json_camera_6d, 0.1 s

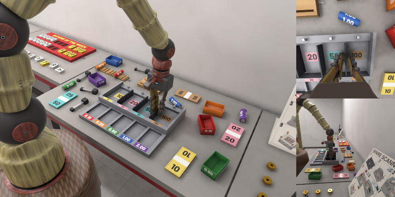R 39 50 929, -5 80 60, 82 37 -43, 18. Base. Camera 630, 4 -80 -60
{"arm": {"position": [0.039, 0.050, 0.929], "rotation": [0.567, -0.471, 0.676, 0.823, 0.372, -0.431], "gripper": 0.018}, "base": [0.000, 0.000, 0.000]}

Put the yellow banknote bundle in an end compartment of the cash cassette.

{"arm": {"position": [0.039, 0.046, 0.926], "rotation": [0.567, -0.471, 0.676, 0.823, 0.371, -0.431], "gripper": 0.018}, "base": [0.000, 0.000, 0.000]}
